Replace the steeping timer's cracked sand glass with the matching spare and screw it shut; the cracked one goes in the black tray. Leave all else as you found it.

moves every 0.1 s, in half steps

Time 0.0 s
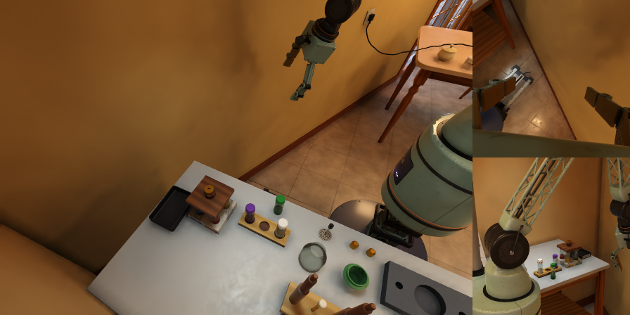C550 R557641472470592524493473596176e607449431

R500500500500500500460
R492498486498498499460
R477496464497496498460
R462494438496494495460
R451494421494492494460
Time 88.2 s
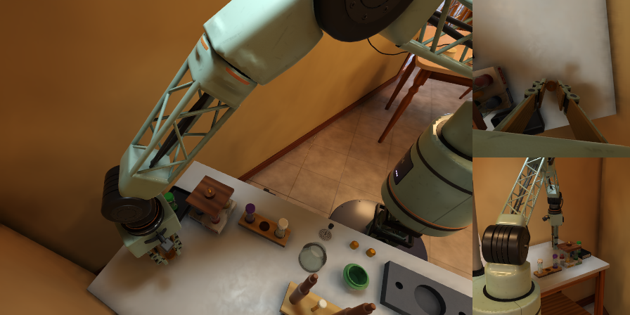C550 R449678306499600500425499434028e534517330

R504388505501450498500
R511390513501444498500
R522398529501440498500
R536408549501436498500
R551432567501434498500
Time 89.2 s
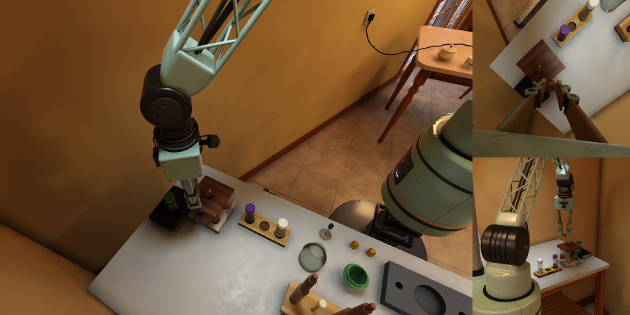C550 R472645337498600499525500403028e554478349

R556490575502458497500
R540492554502472497500
R522498529502486497500
hold
hold
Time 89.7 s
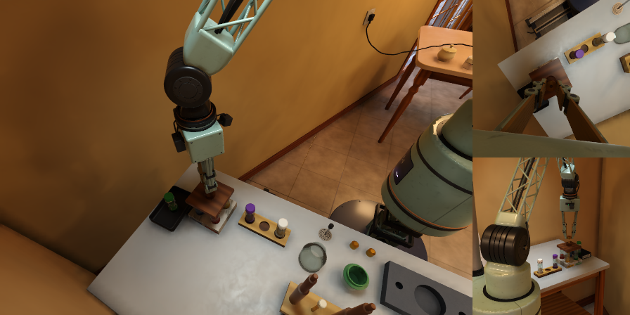C550 R479644346500600499542500409028e559472356

hold
hold
hold
R500516500
R500530500
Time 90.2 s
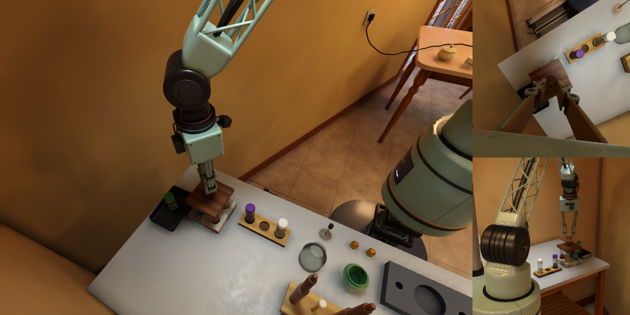C550 R479646346500600500542500409028e558473356

R499534502
R500524500
R500512500
hold
R500502500500498500500
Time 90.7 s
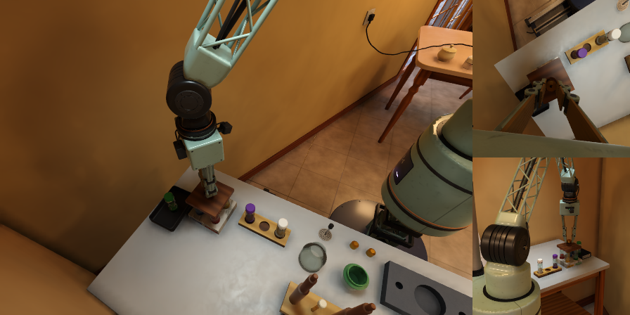C550 R479650346500600500541500409028e555476356

hold
R500502500500498500505
hold
R500502500500502500500
R500504500500514500500
R500506500500532500500
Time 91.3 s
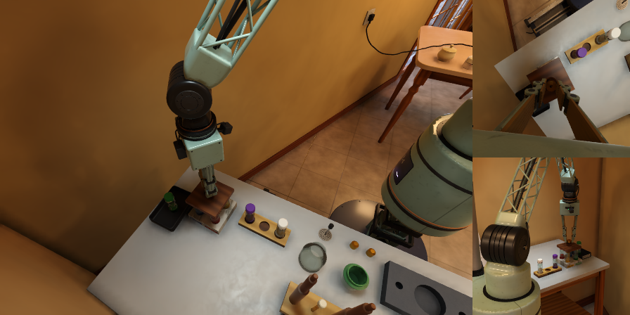C550 R479650346500600500540500408028e556476356

R500506500500556500500
R500506500500576500500
R500506500500584500500
R500506500500586500500
R500506500500586500500
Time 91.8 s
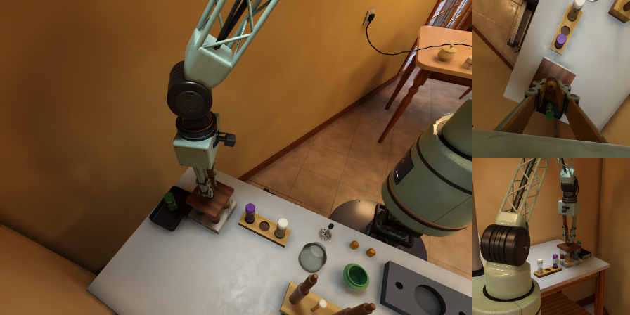C550 R479650346499600500475500403028e556476355

R500506500500586500500
R500506500498584499500
R500506500498586499500
R500506500500586500500
R500504500500586500500
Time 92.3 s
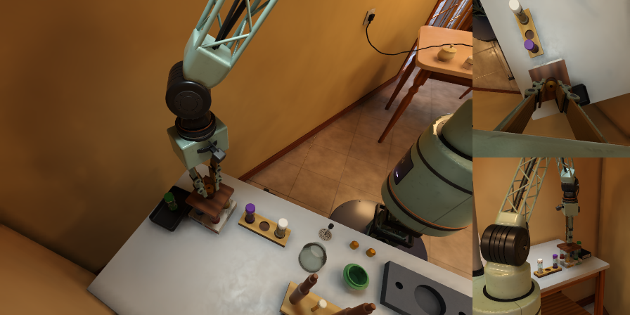C550 R479650346500600500415500448028e555476356

R500504500500586500500
R500504500498586499500
R500504500500586500500
R500504500500584500500
R500504500500584500500
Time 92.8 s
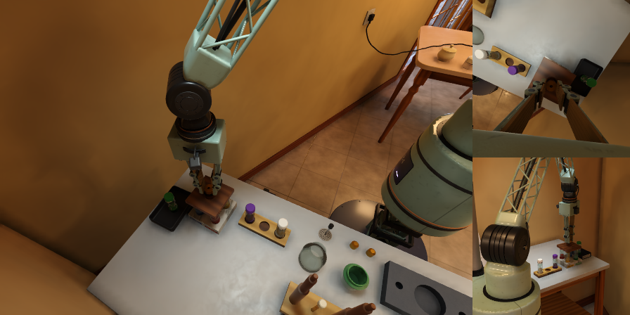C550 R479650346500600500401500514028e555476355

R500504500500586500500
R500504500500586500500
R500504500500586500500
R500504500500584500500
R500504500500572500500
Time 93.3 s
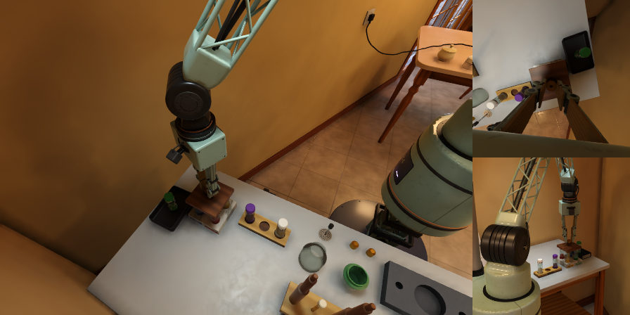C550 R479650346500600500444500583028e555476355

R500502500500554500500
R500502500500530500500
R500502500500512500500
hold
hold
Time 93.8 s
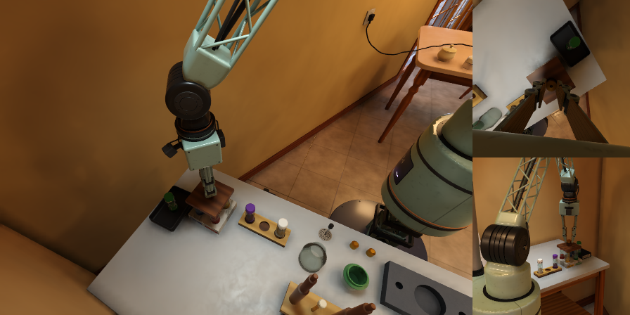C550 R479650346500600500467500594028e555476355

R500502500500500500510
R500502500500500500508
hold
hold
R500498500500494500500
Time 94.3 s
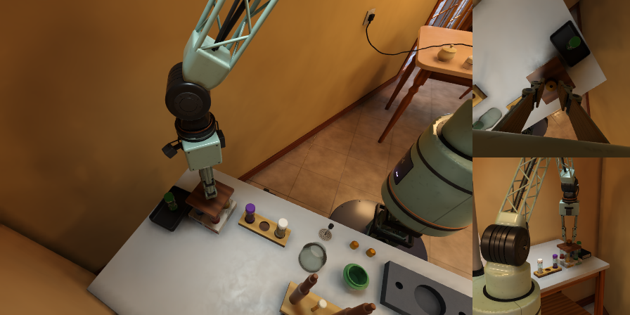C550 R479651346500600500467500594037e555477355

R498500499500480500500
R498500499500462500500
R500500500500440500500
R500500500500422500500
R500500500500416500500
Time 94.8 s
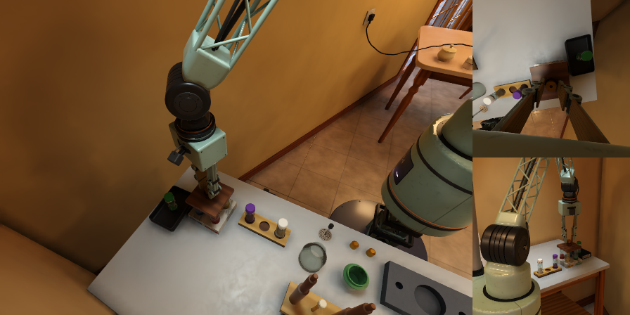C550 R479651346500600500426500568037e555477355

R500500500500416500500
R500500500500418500500
R500500500500418500500
R500500500500418500500
R500500500500416500500
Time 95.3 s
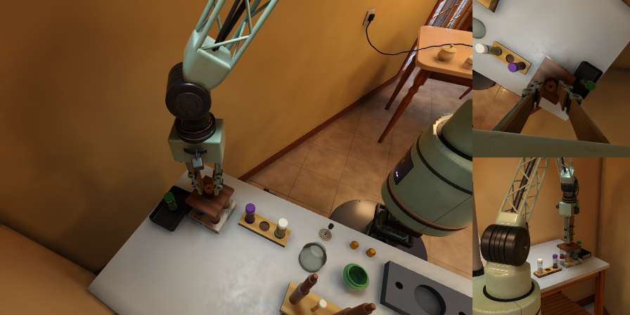C550 R479651346500600500400500506037e555476355

R500500500500416500500
R500500500500418500500
R500500500500418500500
R500500500500418500500
R500500500500418500500
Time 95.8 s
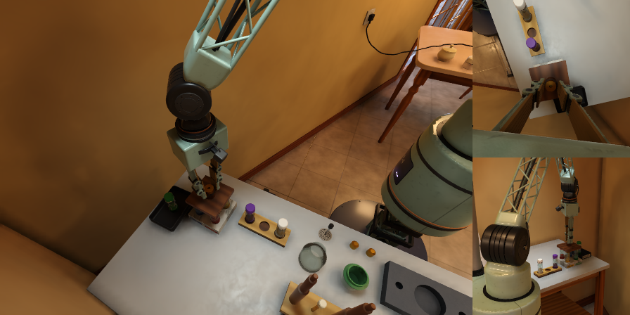C550 R479651346500600500428500431037e555476355

R500498500500416500500
R499500502500416500500
R499502502500418500500
R500500500500418500500
R501500498500418500500
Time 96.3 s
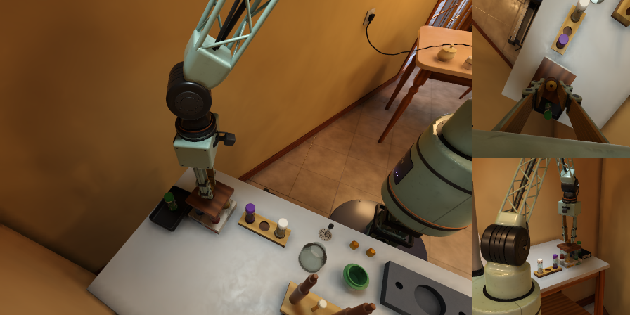C550 R479651346500600500488500401037e555476356

R498500499500416500500
R500500500500416500500
R500500500500418500500
R500500500500418500500
R500500500500418500500
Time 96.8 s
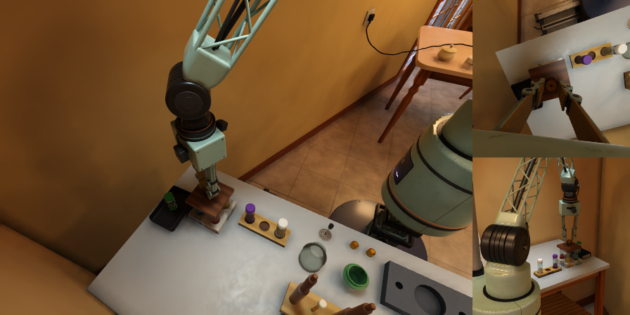C550 R478651346500600499565500424037e555476356

R500500500500416500500
R500500500502416501500
R500500500502418501500
R500500500500418500500
R500500500500418500500
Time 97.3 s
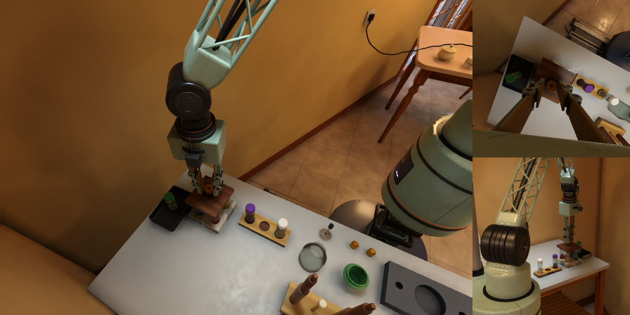C550 R478650346500600500600500490037e555476355

R500500500500418500500
R500500500500418500500
R499500502500416500500
R500500500500416500500
R501500498500418500500
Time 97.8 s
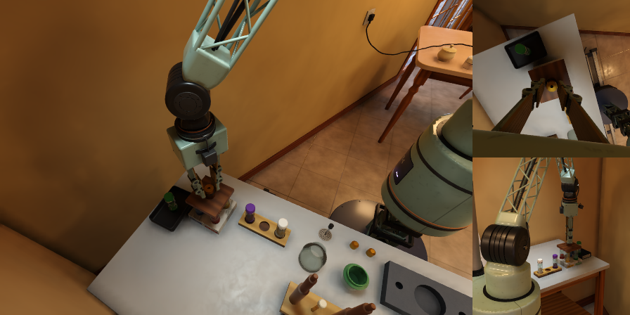C550 R478650346500600500579500561037e555477356

R500500500500418500500
R500500500500418500500
R502500501500418500500
R500500500500418500500
R500500500500434500500
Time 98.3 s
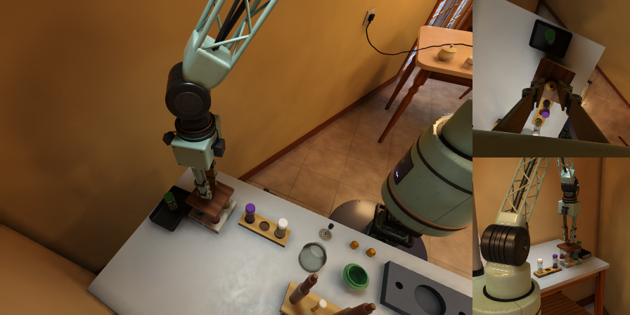C550 R478651346500600500517500599037e555477355

R500500500500466500500
hold
hold
R500500500500502500488
hold
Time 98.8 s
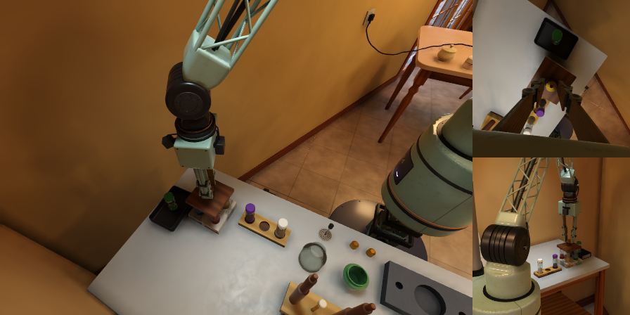C550 R479651346500600500509500600037e555476355

hold
hold
hold
hold
R500500500500508500494
R500502500500524500500
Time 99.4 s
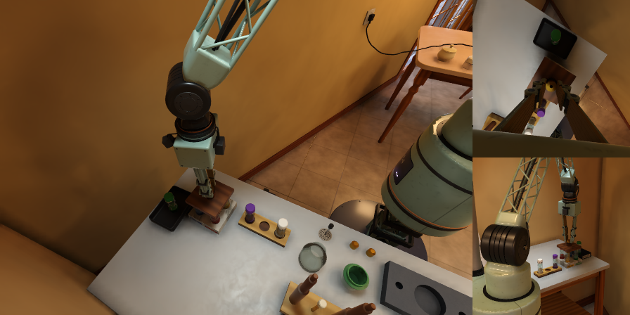C550 R479651346500600500513500599029e555476355

R498504499500546500500
R498504499500566500500
R498504499500580500500
R500504500499584502500
R501504498499584502500
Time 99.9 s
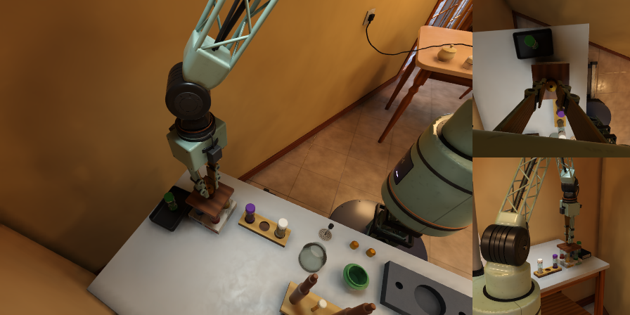C550 R479651346500600500570500572029e555477356

R499504497500584500500
R499502497499586497500
R498502499500586500500
R498502499499584502500
R498502499499584502500
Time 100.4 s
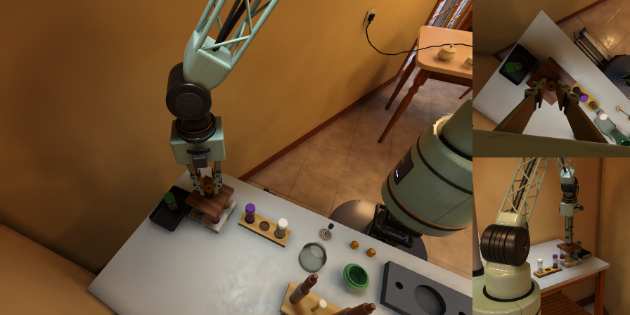C550 R479651346500600500600500503028e555477355

R498502499500584500500
R498502499500584500500
R498502499500584500500
R498502499499586502500
R498502499499586502500
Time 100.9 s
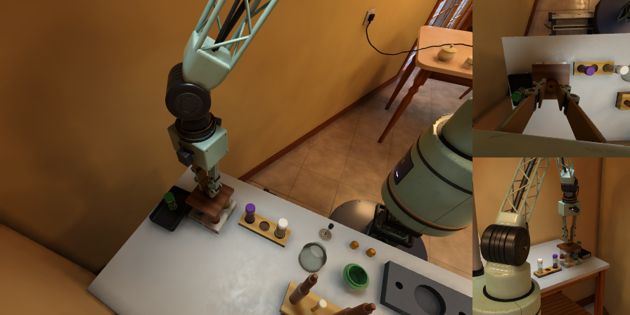C550 R479651346500600500574500433028e555477355

R498502499499584502500
R498502499500584500500
R498502499500584500500
R498502499500586500500
R498502499499586502500
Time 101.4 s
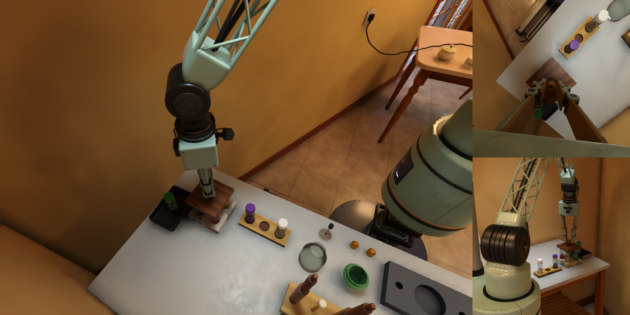C550 R479651346501600500507500400028e555477355

R498502499499584502500
R498502499499584502500
R498502499500584500500
R498502499500586500500
R498502499500586500500
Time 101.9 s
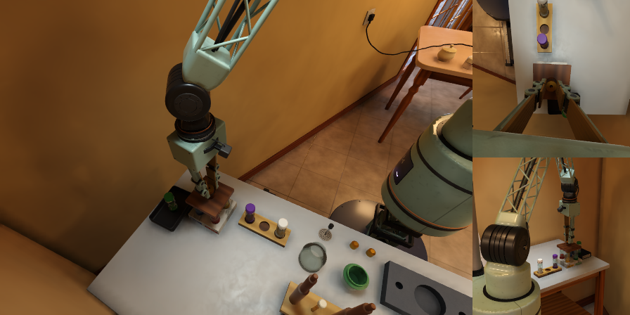C550 R479651346500600500436501423028e555477355

R498500499499584502500
R498500499499584502500
R498500499499586502500
R498500499500584500500
R498500499500584500500
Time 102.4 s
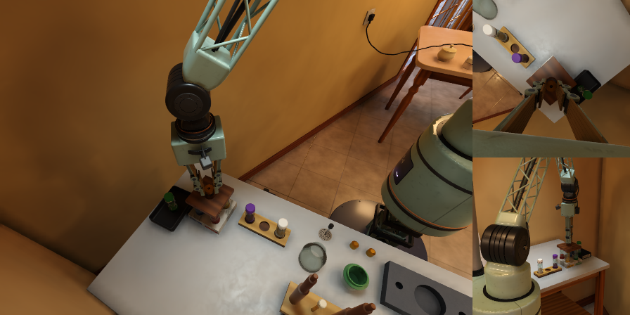C550 R479651346500600500401500489028e555477355

R498500499499584502500
R498500499499584502500
R498500499500584500500
R498500499500586500500
R498500499499584502500
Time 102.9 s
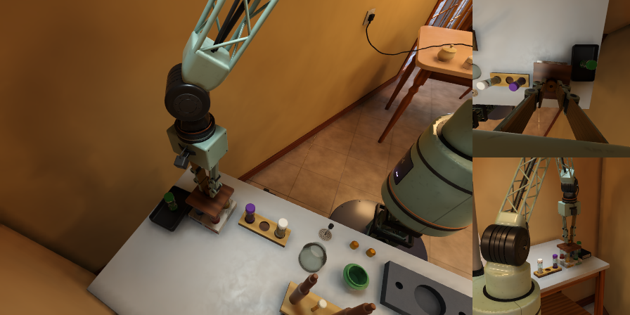C550 R479651346501600501416500555028e555477355

R498500499499584502500
R498500499500580500500
R498500499500564500500
R498498499499546502500
R498498499499524502500
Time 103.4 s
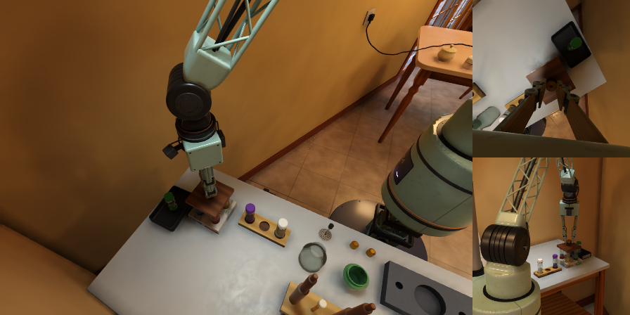C550 R479651346500600500467500594028e555477355

R498498499500508500500
hold
hold
R498498499499500502510
R498498499500500500508
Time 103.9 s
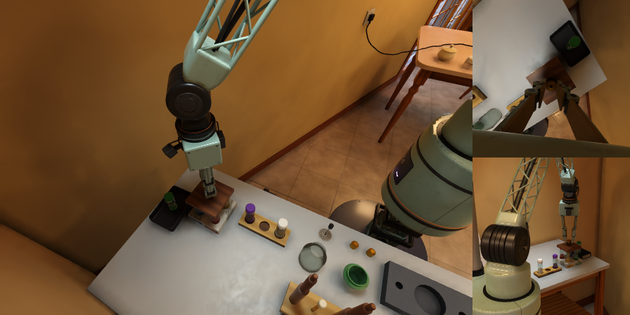C550 R479651346500600500468500595029e555477356

hold
R500500500500498500500
R502500501500490500500
R500500500500462500500
R500500500500432500500
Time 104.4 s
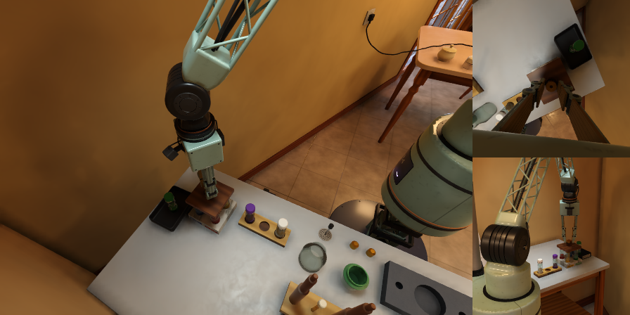C550 R478651346500600500451500587036e555477355

R500500500500416500500
R500500500500414500500
R500500500500414500500
R500500500500414500500
R500500500500414500500
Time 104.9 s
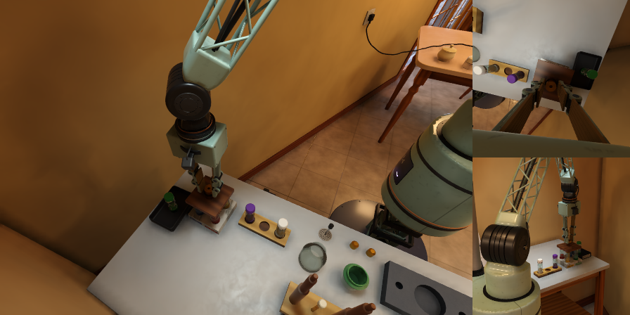C550 R479651346500600500404500527036e555477355

R500500500500414500500
R500500500500414500500
R500500500500414500500
R500500500500414500500
R500500500500416500500
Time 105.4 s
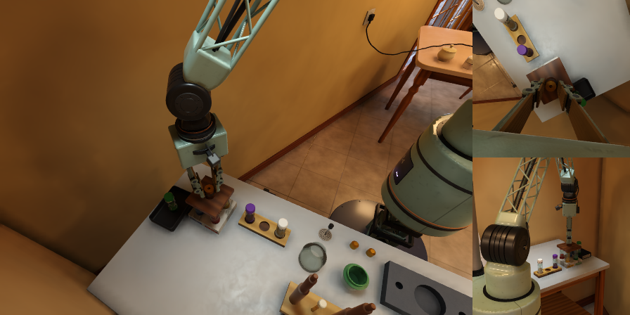C550 R479651346500600500413500451036e555477355

R500500500500414500500
R500500500500414500500
R499500502500414500500
R499500502500416500500
R500500500500416500500
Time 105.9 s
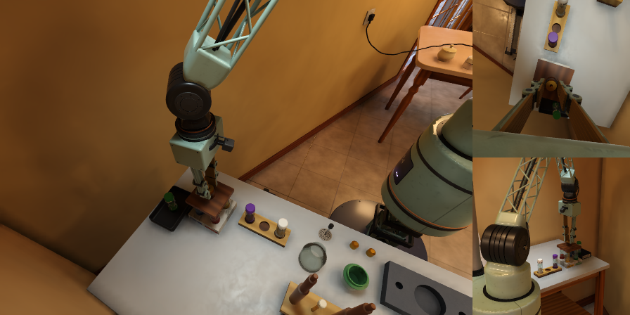C550 R479651346500600500472500404036e555477356

R501500498500414500500
R500500500500414500500
R500500500500414500500
R500500500500414500500
R500500500500414500500
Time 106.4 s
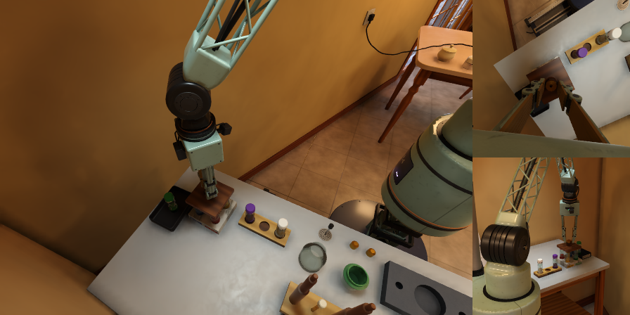C550 R479651346500600500548500412036e555477356

R500500500500414500500
R500500500500414500500
R500500500500416500500
R500500500502416501500
R500500500502414501500
